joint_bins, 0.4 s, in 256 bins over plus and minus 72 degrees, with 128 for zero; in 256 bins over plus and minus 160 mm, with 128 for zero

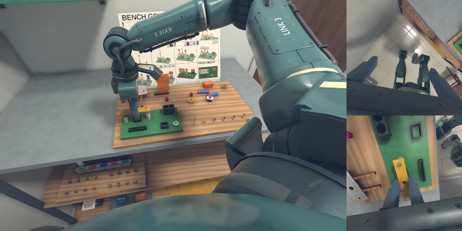R joints 113 42 -120 102 -75 73 -6, 463 -201 84, 0 0 -100, -86 50 0, 20. L joints 147 40 -114 101 133 -98 55, 376 179 340, 0 0 -100, 0 -100 0, 110. Torso joints 333. Base. Head -40 46. Camera 91 -52 443, 53 -45 -72, -65 -76 0

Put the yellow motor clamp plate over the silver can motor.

127 127 125 128 127 124 128 34 128 128 128 128 128 128 128 255 127 128 128 128 128 128
